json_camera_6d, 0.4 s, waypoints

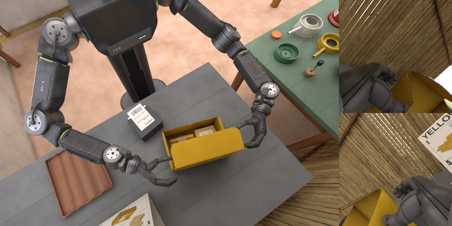R 8 182 576, 95 -29 16, 32 87 -38, 47, tips 13 10 105, 17 70 106, 4 69 105, -11 70 102, -23 71 92. L 251 83 602, -89 45 -4, -43 -82 36, 48, tips 12 -9 105, 17 -69 105, 3 -69 105, -10 -70 102, -23 -72 92. Base. Camera 800, -6 -38 -92
{"right": {"position": [0.008, 0.182, 0.576], "rotation": [0.029, -0.409, -0.912, 0.325, 0.867, -0.378], "gripper": 0.047, "thumb": [0.013, 0.010, 0.105], "index": [0.017, 0.070, 0.106], "middle": [0.004, 0.069, 0.105], "ring": [-0.011, 0.070, 0.102], "little": [-0.023, 0.071, 0.092]}, "left": {"position": [0.251, 0.083, 0.602], "rotation": [-0.136, -0.341, -0.930, -0.432, -0.825, 0.365], "gripper": 0.048, "thumb": [0.012, -0.009, 0.105], "index": [0.017, -0.069, 0.105], "middle": [0.003, -0.069, 0.105], "ring": [-0.010, -0.070, 0.102], "little": [-0.023, -0.072, 0.092]}, "base": [0.000, 0.000, 0.000]}

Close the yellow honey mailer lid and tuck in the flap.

{"right": {"position": [0.019, 0.148, 0.599], "rotation": [-0.021, -0.527, -0.850, 0.350, 0.792, -0.500], "gripper": 0.047, "thumb": [0.013, 0.009, 0.105], "index": [0.017, 0.070, 0.106], "middle": [0.004, 0.069, 0.105], "ring": [-0.011, 0.070, 0.102], "little": [-0.023, 0.071, 0.092]}, "left": {"position": [0.218, 0.067, 0.619], "rotation": [-0.192, -0.458, -0.868, -0.389, -0.776, 0.496], "gripper": 0.047, "thumb": [0.013, -0.010, 0.105], "index": [0.017, -0.069, 0.105], "middle": [0.003, -0.070, 0.105], "ring": [-0.010, -0.070, 0.102], "little": [-0.023, -0.072, 0.092]}, "base": [0.000, 0.000, 0.000]}
